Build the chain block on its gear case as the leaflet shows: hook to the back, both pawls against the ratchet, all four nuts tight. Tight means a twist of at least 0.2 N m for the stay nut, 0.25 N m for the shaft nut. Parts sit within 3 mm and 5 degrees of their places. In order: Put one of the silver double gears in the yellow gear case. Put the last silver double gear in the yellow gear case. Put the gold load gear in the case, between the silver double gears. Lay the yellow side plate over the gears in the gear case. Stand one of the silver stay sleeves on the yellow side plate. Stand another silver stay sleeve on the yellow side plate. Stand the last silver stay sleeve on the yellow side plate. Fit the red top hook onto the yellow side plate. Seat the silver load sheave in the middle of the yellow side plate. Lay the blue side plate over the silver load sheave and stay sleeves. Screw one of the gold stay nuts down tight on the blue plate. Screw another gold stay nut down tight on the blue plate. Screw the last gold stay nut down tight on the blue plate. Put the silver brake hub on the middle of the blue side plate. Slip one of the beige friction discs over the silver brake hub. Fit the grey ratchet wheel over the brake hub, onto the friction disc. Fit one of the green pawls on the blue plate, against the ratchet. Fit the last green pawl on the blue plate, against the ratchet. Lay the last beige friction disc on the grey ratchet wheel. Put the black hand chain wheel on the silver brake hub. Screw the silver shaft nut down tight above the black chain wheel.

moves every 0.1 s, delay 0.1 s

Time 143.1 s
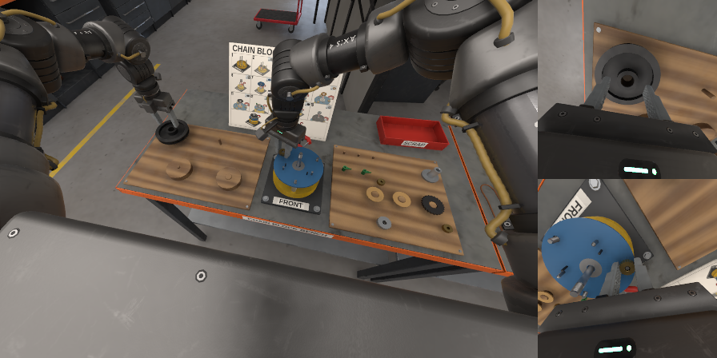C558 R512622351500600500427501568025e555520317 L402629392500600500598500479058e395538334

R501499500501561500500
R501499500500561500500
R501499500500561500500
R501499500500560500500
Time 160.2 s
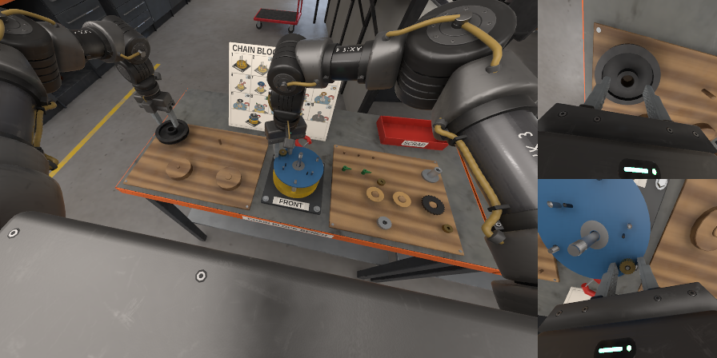C558 R512622351500600500404500474036e561533321 L402629392500600500598500479058e395538334

R500489499500497500500
R502477499500492500500
R508464499500483500500
R516456497500475500500e513456490
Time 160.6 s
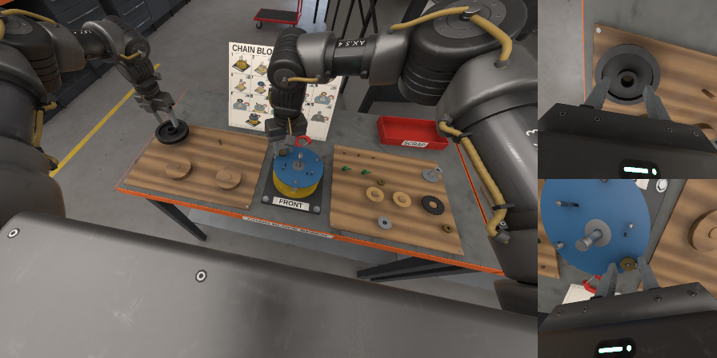C558 R513617351500600500406500467036e563527320 L402629392500600499598500479058e395538334

R529459494500466500500e524451486
R540468492500460500503e534458485
R548483491499456500500e542473487
R551495491499455500504e542482488
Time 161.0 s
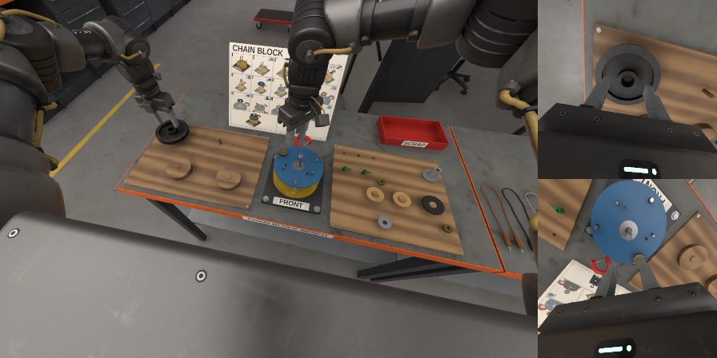C558 R523603349500600501427501432036e571513316 L402629392500600499598500479058e396538334

R550505492499453500500e540489489
R547510492500453500500e536493489
R544513492500452500500e533497490
R543515492500452500500e530498490
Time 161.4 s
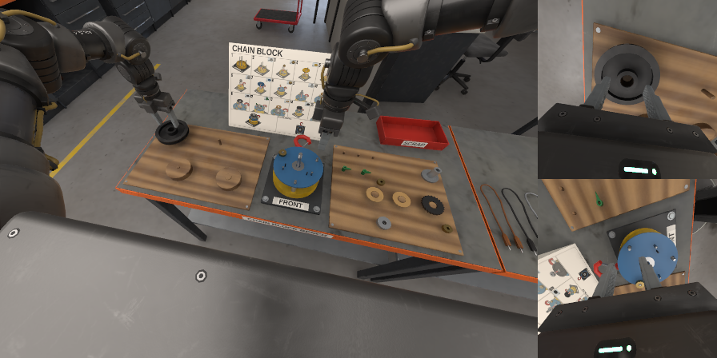C558 R542604346500600500482500402040e587508311 L402629392500600499598500479058e395538334

R542517492500453500500e530503491
R541519492500453500503e532510492
R541522493500452500500e536520493
R542523493500452500500e539525492
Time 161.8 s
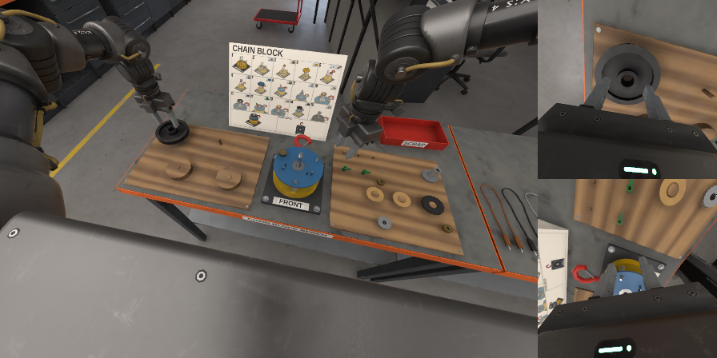C558 R559610343500600500545500411040e600509308 L402629392500600500598500479058e395538334

R543525492500452500500e537526491
R545526492500453500500e538528488
R547529491500454499500e537530486
R547531491500457499500e536530484
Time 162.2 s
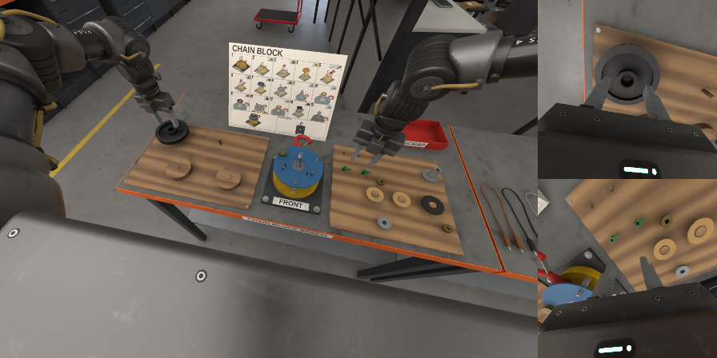C558 R576620340499600500590500457043e615519304 L402629392500600500598500479058e395538334

R545531492500463500500e532530484
R541529493500471500500e528527484
R531523494501481500500
R521516495501488500500
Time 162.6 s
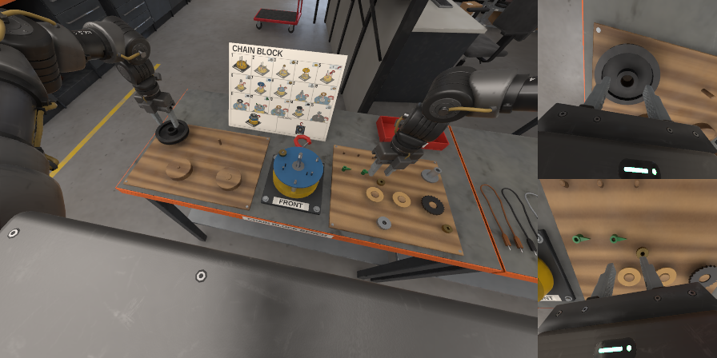C558 R593632338500600499600500506043e627531298 L402629392500600499598500479058e395538334

R510507498
hold
R500500500
hold
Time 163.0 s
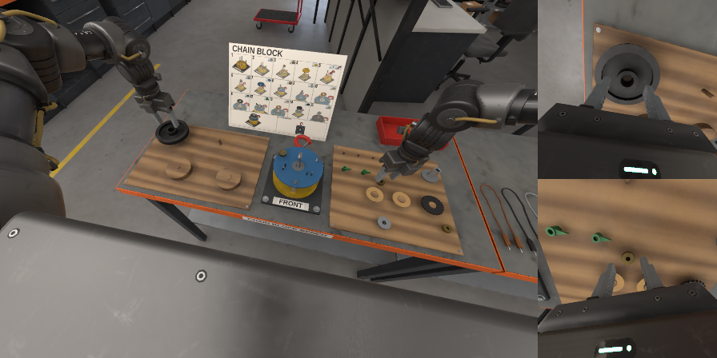C558 R599637337500600500599500517043e631534296 L402629392500600500598500479058e395538334

hold
R501508500
R501516501
R501520501
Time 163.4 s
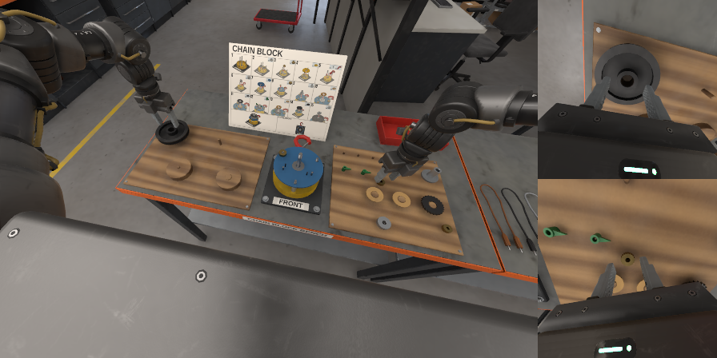C558 R600639337500600500599500517043e631535296 L402629392500600500598500479058e395538335

R501517500500500499500
R501510500e500511501
hold
R500500500500500500500
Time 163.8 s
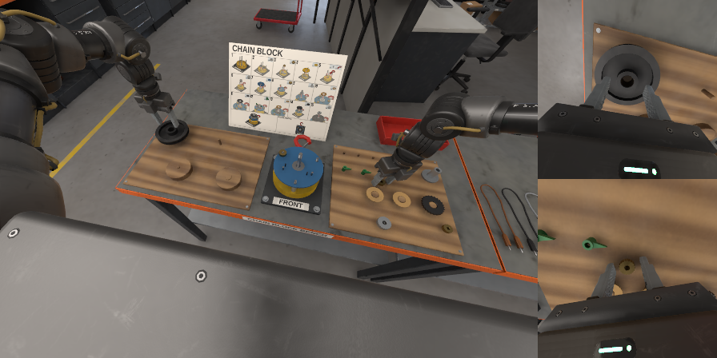C558 R600644337500600500599500517043e631540297 L402629392500600500598500479058e395538334

R500500500500500500471
hold
hold
hold
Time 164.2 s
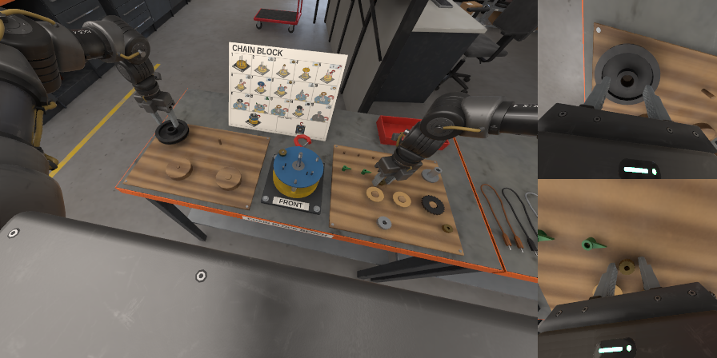C558 R600644337500600500599500517031e631540297 L402629392500600500598500479058e395537334

hold
hold
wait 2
R496490500500495500500
R490479501500488500500
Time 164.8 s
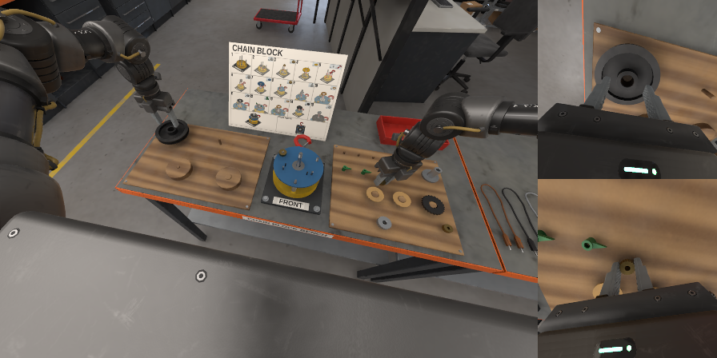C558 R600644337500600500599500517025e630540297 L402629392500600500598500479058e395538334

R478470503500476500500
R468468504499465500500
R463470505499457500500
R463475506500454500500e474475515
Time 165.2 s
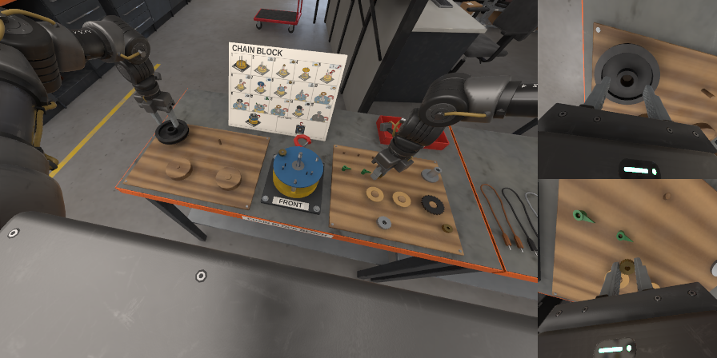C558 R590632338501600500586500552025e627532299 L402629392500600500598500479058e395538334

R464479506500452500500
R465482505500452500500
R465484505499452501500
R465484505499453501500
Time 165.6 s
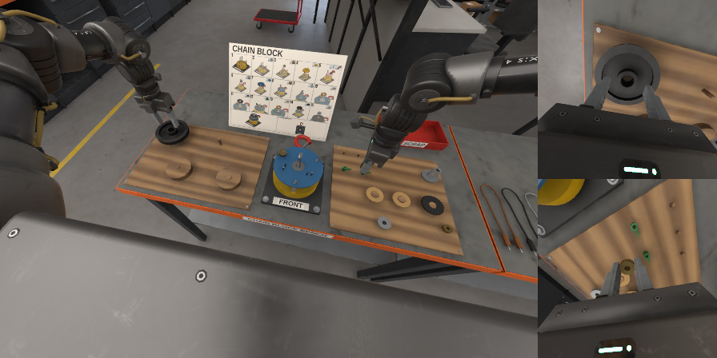C558 R574624340501600500528500596025e614522306 L402629392500600500598500479058e395538334

R464485505500452500500
R464486506500452500500e467482510
R461487506500452500500e464482510
R458487506500453500500e461484510
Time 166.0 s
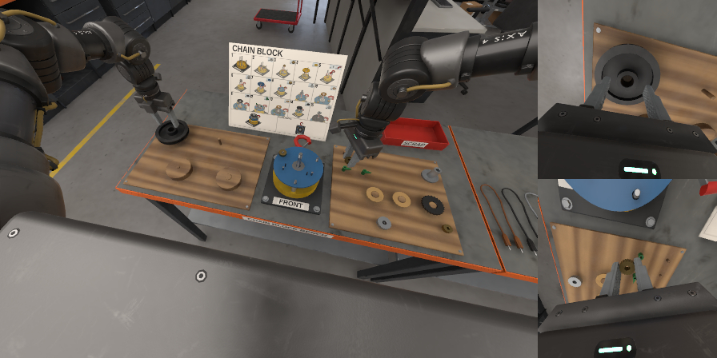C558 R560618342501600500464500593025e601515310 L402629392500600500598500479058e395538334

R454489506500456500500e459487510
R455492507500463501500
R464499505500474501500
R477504503500484500500
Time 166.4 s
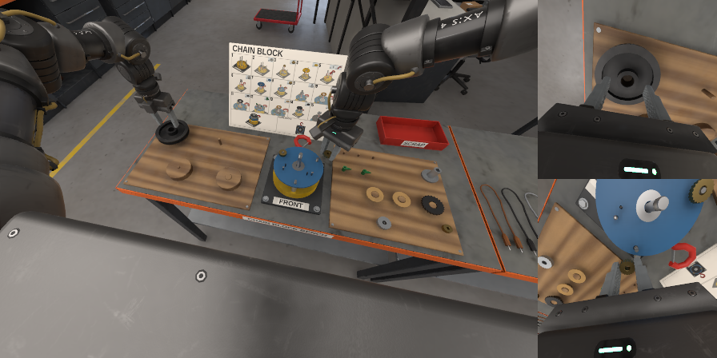C558 R543615345500600500422500563025e586512313 L402629392500600500598500479058e396538334

R489504501500493500500
R497502501
hold
hold
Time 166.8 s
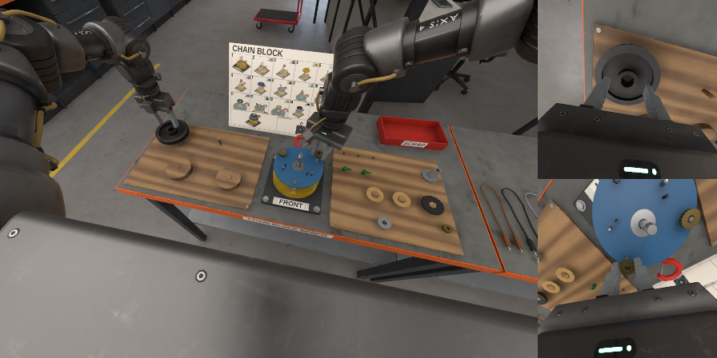C558 R540617345500600500418500558025e582513314 L402629392500600500598500479058e395538334

hold
R500504499
R500509499
R501512499500499500500
R501511500
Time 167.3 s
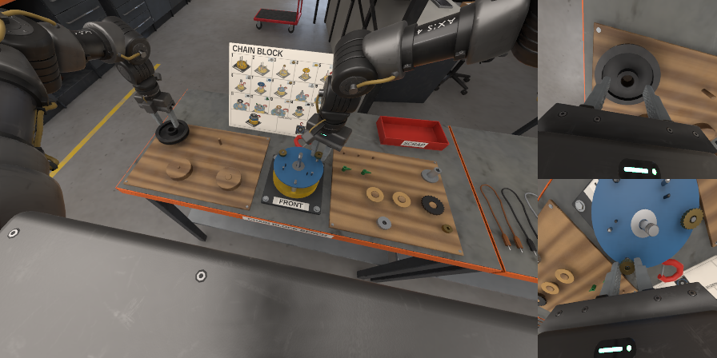C558 R540619345500600500419500558025e583515315 L402629392500600500598500479058e395538334

R500508500
hold
hold
R500500500500522500500
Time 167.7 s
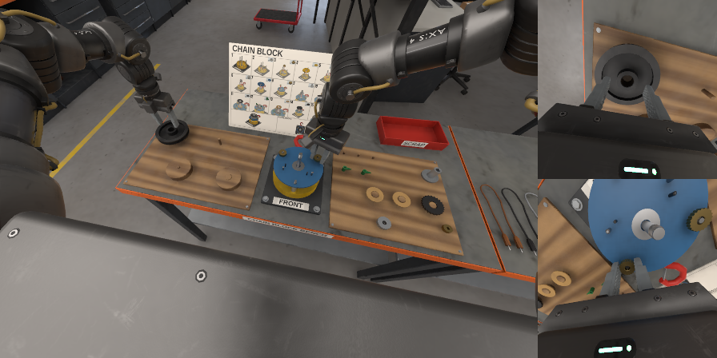C558 R540621345500600500418500557025e582516316 L402629392500600500598500479058e395538334

R500500500500544500500
R500500500501557500500
R500500500501558500500
R500500499500558501500
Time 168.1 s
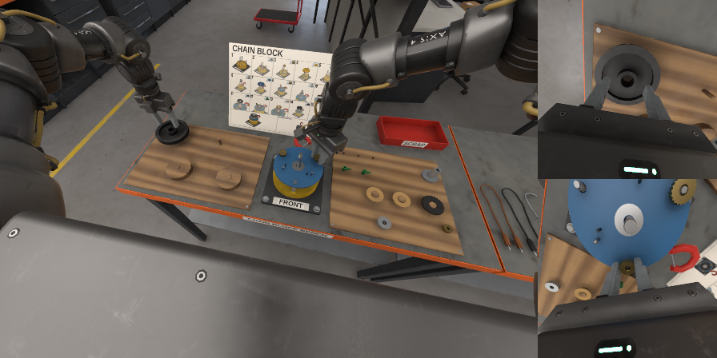C558 R540621345500600500453500588025e584519316 L402629392500600499598500479058e395538334

R500500499500558501500e507510501
R500500499500558500500
R500500499500558500500
R500500499500558500500
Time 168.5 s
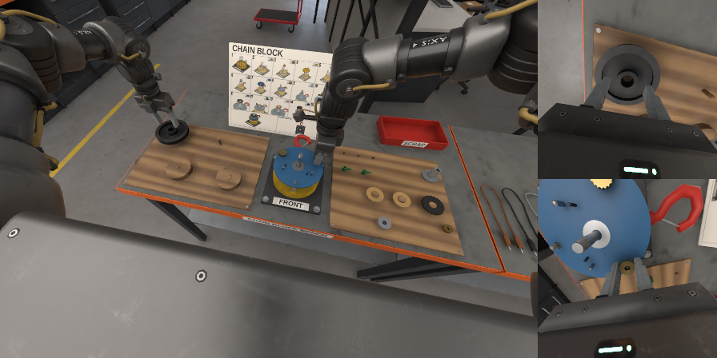C558 R540621345500600500531500595025e587524317 L402629392500600499598500479058e395538334

R500500499500558500500
R500500499500557500500
R500500499500557500500e501502500
R500500499500557500500
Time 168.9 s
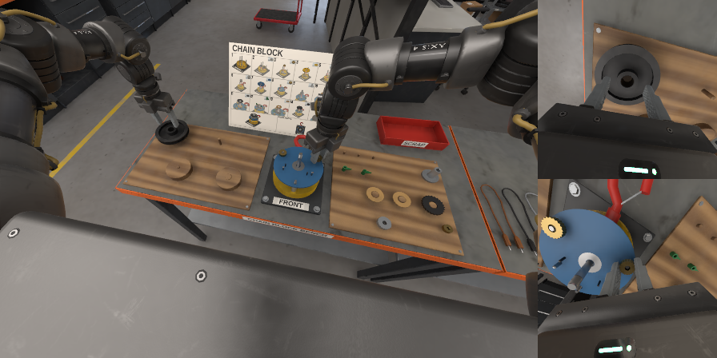C558 R540621345500600500590500544025e589529317 L402629392500600499598500479058e395538334

R500500499500558500500e498497500
R500500499500558500500e499498500
R500500499500558500500
R500500499500558500500e499499500
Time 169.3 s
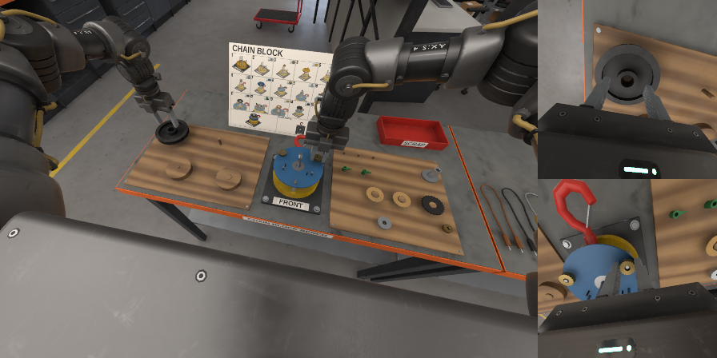C558 R540622345500600500595500468025e589528317 L402629392500600499598500479058e395538334

R500500499500558500500
R500500499500558500500e498498500
R500499499500558500500e499499500
R500499499500558500500
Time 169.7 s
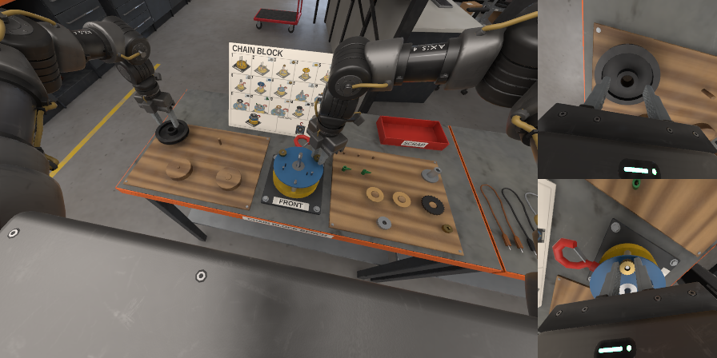C558 R540621345500600500543500410025e589529317 L402629392500600499598500479058e395538334

R500499499500558500500e500500500
R500499499500558501500e499499500
R500499499501558500500e500495499
R500499499500557500500e499499500
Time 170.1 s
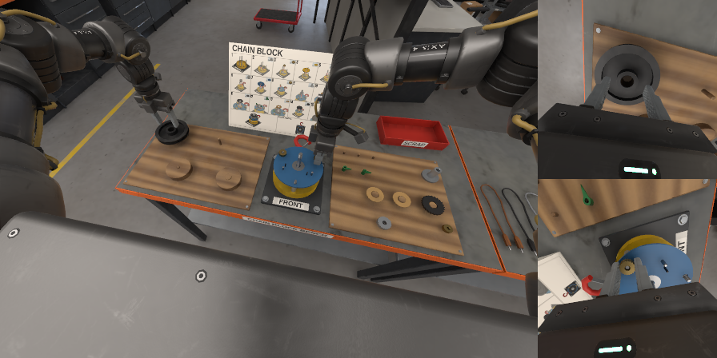C558 R540622345500600500465500406025e589529317 L402629392500600499598500479058e395538334

R500499499500557500500
R500499500500558500500e502508501
R500499500500555500510e500500500
R500499500500536500509
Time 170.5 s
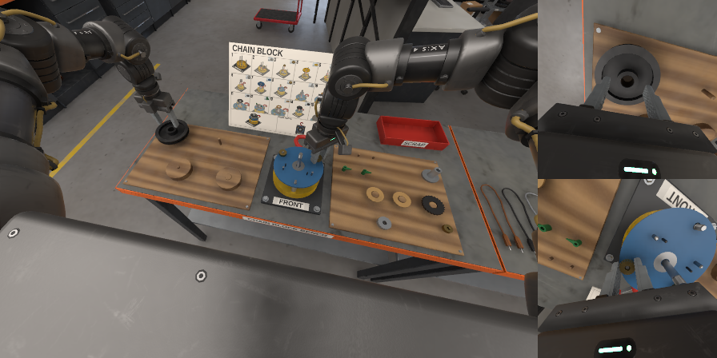C558 R540621345500600500409500458025e590530317 L402629392500600499598500479058e395538334

R500499500500515500500
hold
R500501500500499500500
R500501499500492500500e501495499
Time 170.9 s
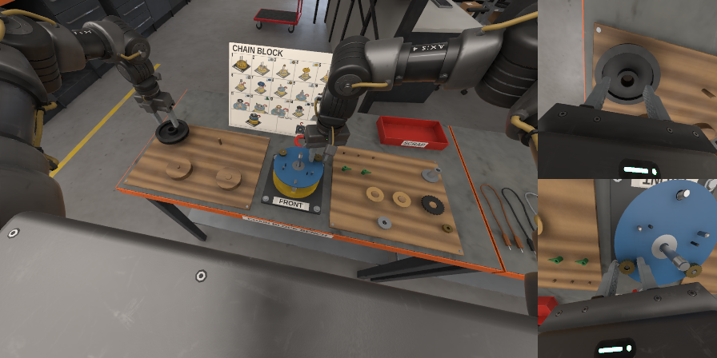C558 R540621345500600500401500489034e589529318 L402629392500600500598500479058e395538334

R500501499500483500500
R500500500500466500500
R500500500500451500500
R500500500500443500500e496487498
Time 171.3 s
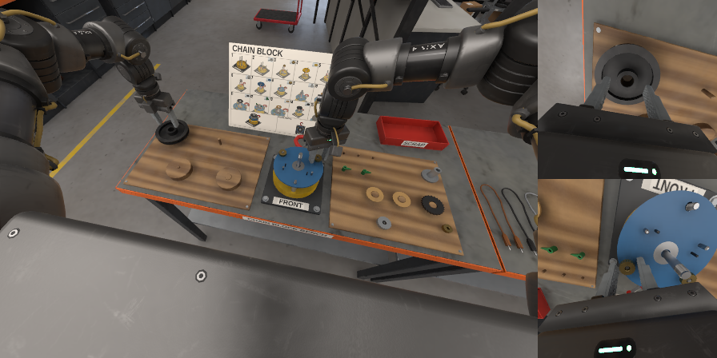C558 R540622345500600500409500458034e588527317 L402629392500600500598500479058e395538334

R500500500500442500500
R500499499500441500500
R500499499500442500500e494487498
R501500500500442500500
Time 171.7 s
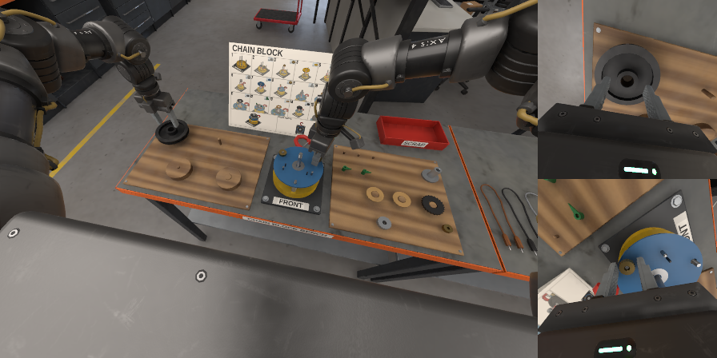C558 R540622345500600500467500406034e586522317 L402629392500600499598500479058e395538334

R500500500500441500500
R500500500500442500500e490487498
R500499500500442500500
R500499500500441500500e495491498
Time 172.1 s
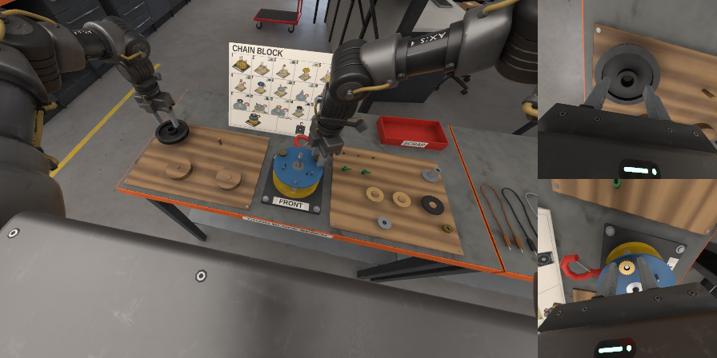C558 R540622345500600500545500411034e582517316 L402629392500600499598500479058e395538334

R500500499500441500500
R500500500500442500500e501500500
R501500500500442500500
R501500500500442500500e503502500
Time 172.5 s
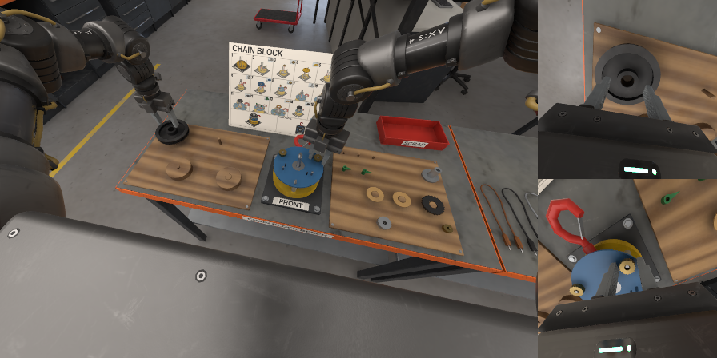C558 R540622345500600500596500471034e582516316 L402629392500600500598500479058e395538334

R500500500500442500500
R500500500500442500500e502502500
R500499500500442500500e501501500
R500500499500441500500
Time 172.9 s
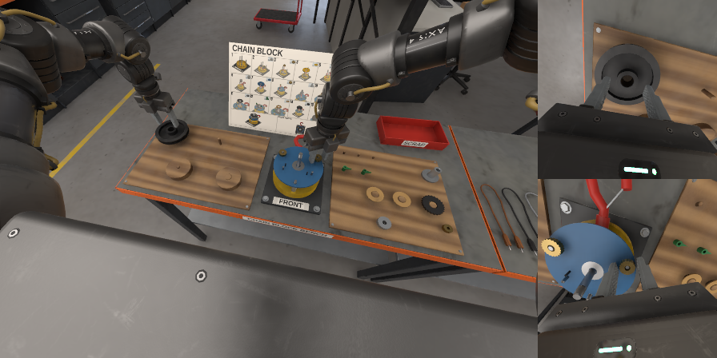C558 R540621345500600500588500548034e582516316 L402629392500600500598500479058e395538334

R500500500500441500500e500499500
R500500500500441500500
R500500500500442500500e503502500
R500500499500442500500
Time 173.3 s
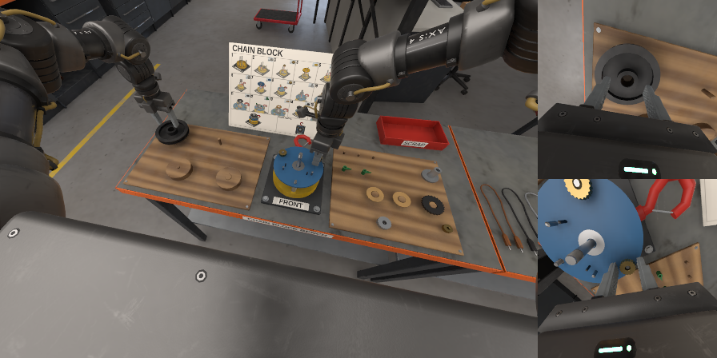C558 R540622345500600500535500594034e582516315 L402629392500600500598500479058e395538334

R500500499500441500500e503502500
R501499500500441500500
R500500500500442500500
R500500500500442500500
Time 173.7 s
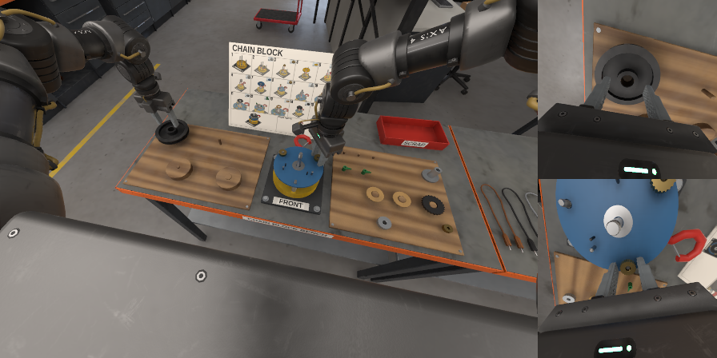C558 R540622345500600500457500590034e582515315 L402629392500600500598500479058e395538334

R500500500500445500487
R500499500500463500500
R500499500500483500500
hold
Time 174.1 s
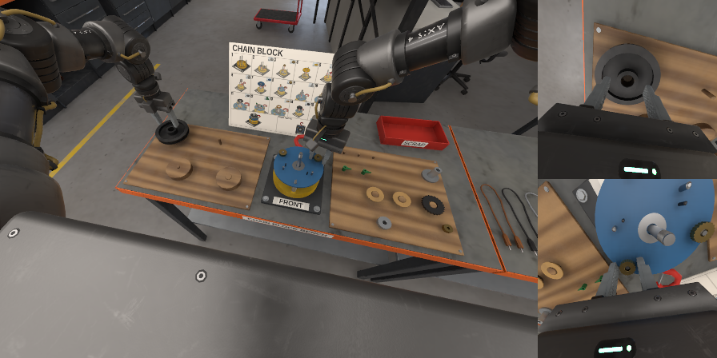C558 R540622345500600500409500541027e579512315 L402629392500600500598500479058e395538334

hold
hold
R500500500500500500495
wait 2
R500500500500523500500
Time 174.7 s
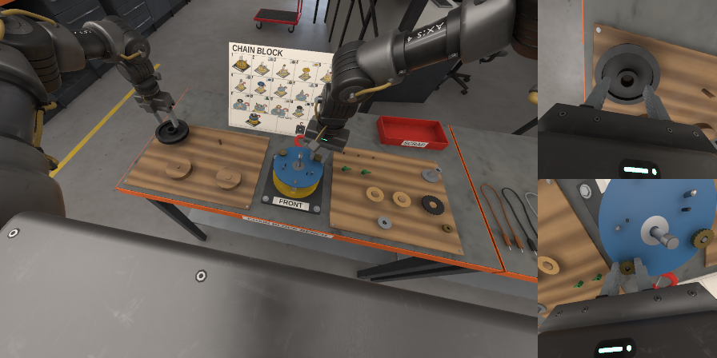C558 R540622345500600500407500537025e578512315 L402629392500600500598500479058e395538334

R500500500500546500500
R500499500500559500500
R501499500500560500500
R501499500500559500500
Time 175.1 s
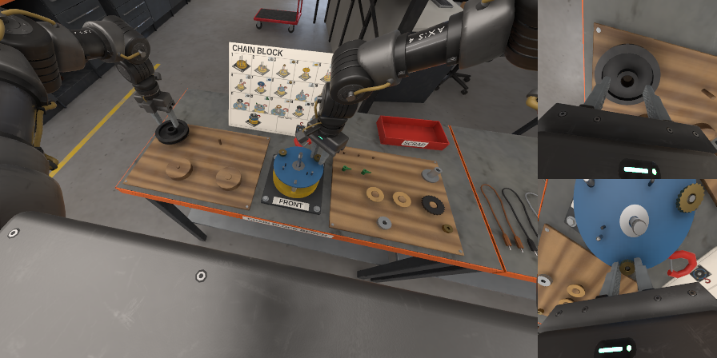C558 R540622345500600500444500583025e581515315 L402629392500600499598500479058e395538334

R501499500501559500500e508510502
R501499500501560500500
R501499499500560500500
R501499499500560500500
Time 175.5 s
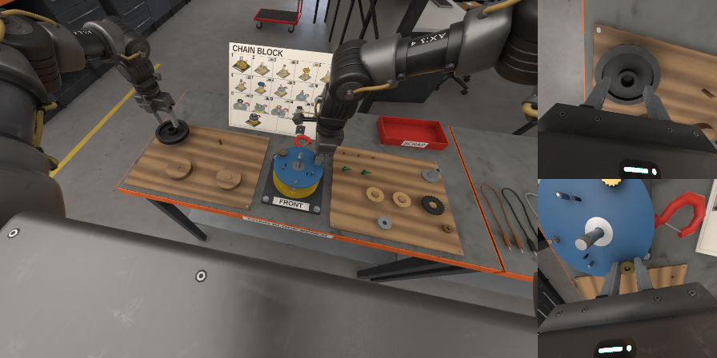C558 R540622345500600500522500597025e585520316 L402629392500600499598500479058e395538334

R500499499500560500500
R500499499500559500500e506510501
R500499499500560501500
R500499499500559500500
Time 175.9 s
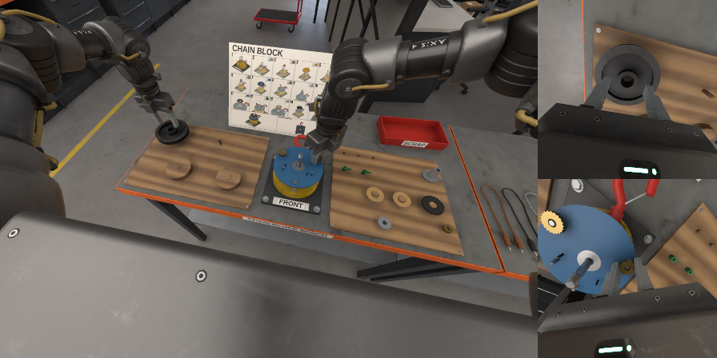C558 R540622345500600500586500550025e587525317 L402629392500600499598500479058e395538334

R500499499500560500500
R500499499500560500500e503508501
R500499499500559501500e500500500
R500499499500560500500
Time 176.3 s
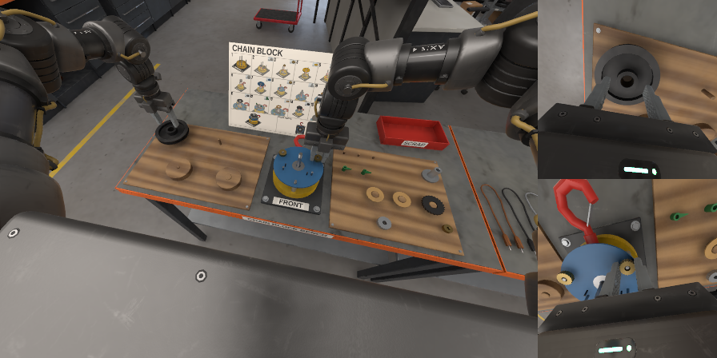C558 R540622345500600500596500471025e589529317 L402629391500600499598500479058e395538334

R500499499500560500500e498498500
R500499499500559500500e499499500
R500499499500559500500e501496499
R500499499500560501500e499499500
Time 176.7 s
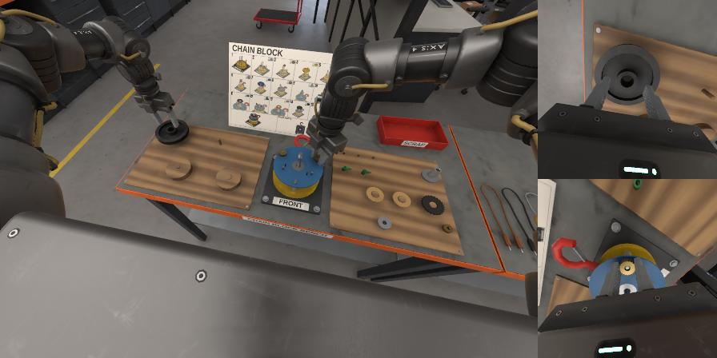C558 R540622345500600500535500406025e589529317 L402629392500600499598500479058e395538334

R500499499500560500500e501500500
R500499499500560500500e499499500
R500499499500560500500
R500499499500559500500e500500500
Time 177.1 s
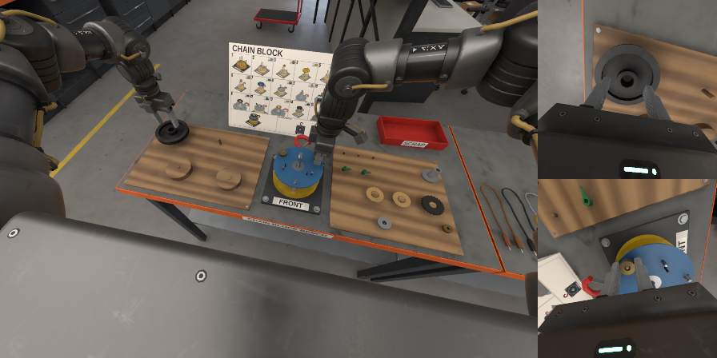C558 R540622345500600500455500411025e589529317 L402629392500600499598500479058e395538334

R500499499500559500500e499498500
R500499500501559500500
R500499500501556500510
R500499500500538500508
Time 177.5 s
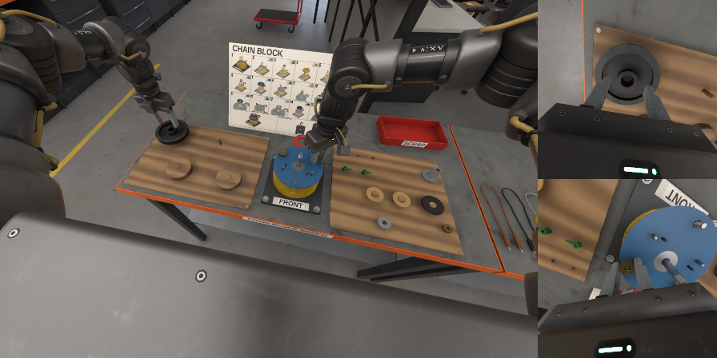C558 R540622345500600500408500461025e589530318 L402629392500600499598500479058e395538334

hold
hold
R500500499500499500500
R500501499500492500500
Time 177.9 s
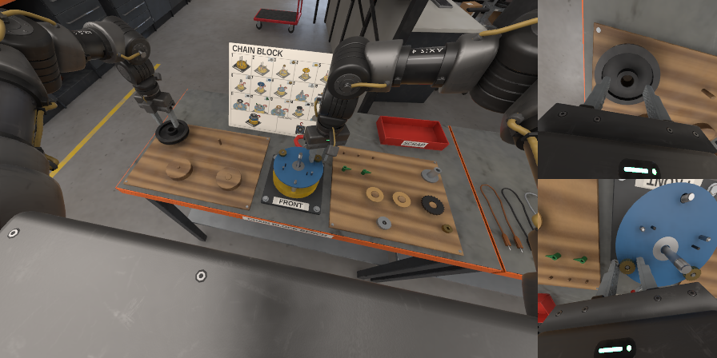C558 R540622345500600500401500484033e590532318 L402629392500600500598500479058e395538334

R500501500500482500500e500494499
R500501500500466500500
R500500500500452500500
R500500499500444500500e497486498
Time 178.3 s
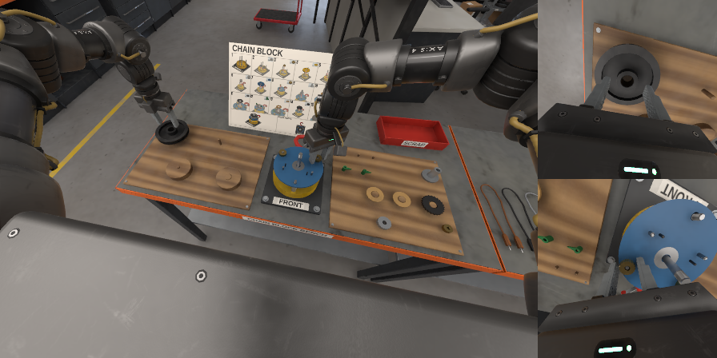C558 R540622345500600500417500445033e589529318 L402629392500600500598500479058e395538334

R500499500500442500500
R500499500500441500500
R500499500500441500500
R500500499500442500500e494487498
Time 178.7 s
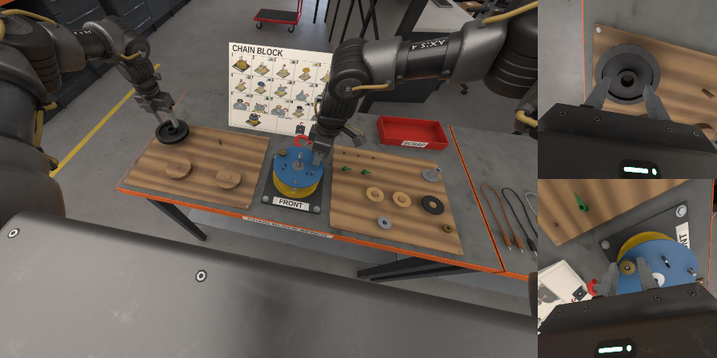C558 R540622345500600500472500404033e587525317 L402629392500600500598500479058e395538334

R500500500500442500500
R500500500500442500500
R500499500500442500500
R500500500500441500500e491486498
